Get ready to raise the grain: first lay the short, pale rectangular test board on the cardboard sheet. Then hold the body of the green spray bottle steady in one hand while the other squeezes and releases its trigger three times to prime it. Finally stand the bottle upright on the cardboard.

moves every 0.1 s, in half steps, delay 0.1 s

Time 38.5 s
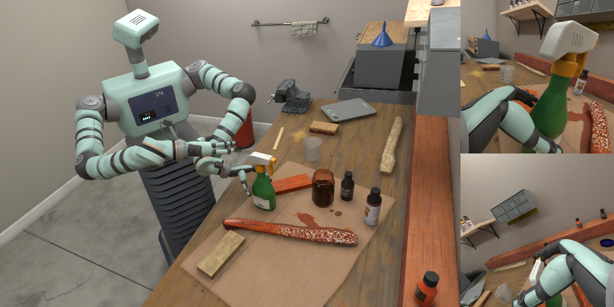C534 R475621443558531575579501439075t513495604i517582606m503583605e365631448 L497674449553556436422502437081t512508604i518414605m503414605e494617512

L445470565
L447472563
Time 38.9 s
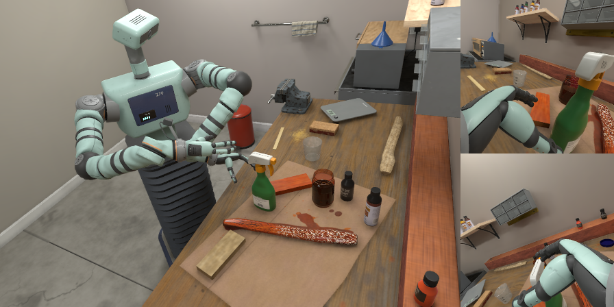C534 R475621443558531575579501439075t513495604i517582606m503583605e365631448 L486668462553555436422502438081t512508604i518413605m504414606e491605510

L487490518
hold
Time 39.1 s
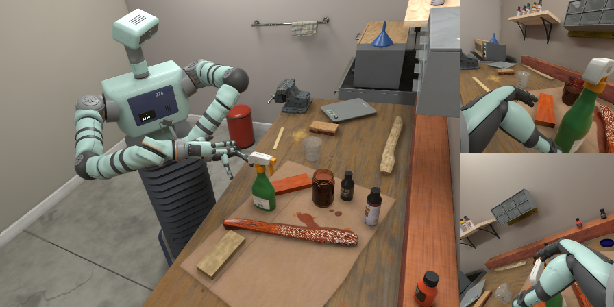C534 R475621443558531575579501439075t513495604i517582606m503583605e365631448 L484667465553556436422503437081t512508604i518413605m504414606e489601510

hold
hold
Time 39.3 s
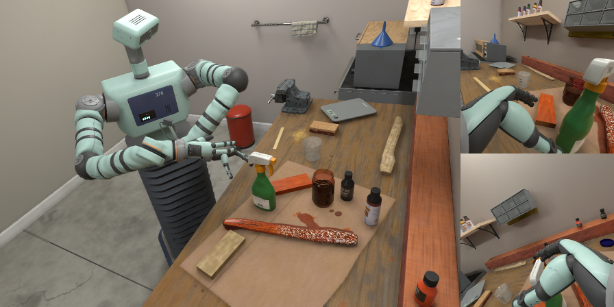C534 R475621443558531575579501439075t513495604i517582606m503583605e365631448 L484667465553556436422503437081t512508604i518413605m504414606e488601509

hold
hold
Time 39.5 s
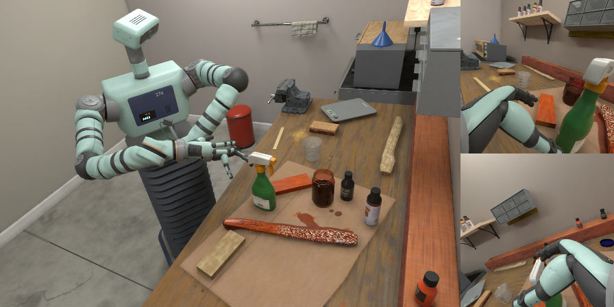C534 R475621443558531575579501439075t513495604i517582606m503583605e365631448 L484667465553556437422503437081t512508604i518413605m504414606e488601509

hold
hold
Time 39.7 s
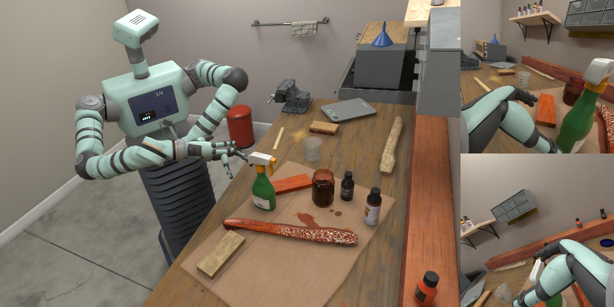C534 R475621443558531575579501439075t513495604i517582606m503583605e365631448 L484667465553556437422503437081t512508604i518413605m504414606e488601509

hold
hold
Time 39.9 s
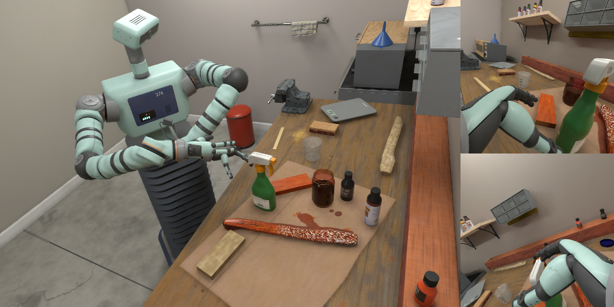C534 R475621443558531575579501439075t513495604i517582606m503583605e365631448 L484667465553556437422503437081t512508604i518413605m504414606e488601509

hold
hold
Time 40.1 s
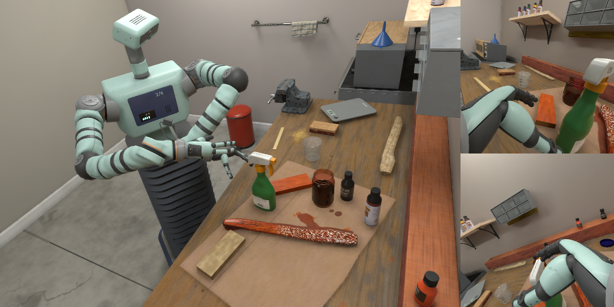C534 R475621443558531575579501439075t513495604i517582606m503583605e365631448 L484667465553556437422503437081t512508604i518413605m504414606e488601509

done
